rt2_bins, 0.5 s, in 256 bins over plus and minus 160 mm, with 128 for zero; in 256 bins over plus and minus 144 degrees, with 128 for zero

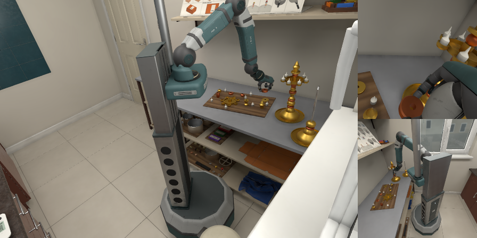R 502 296 196, -4 31 -95, 99 14 0, 22, tips 15 21 124, 15 71 125, 7 45 63. Base. Camera 244 -1036 865, -21 82 -53, 98 15 -15

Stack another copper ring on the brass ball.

0 157 46 173 128 128 118 235 128 128 128 128 128 128 128 128 128 128 128 128
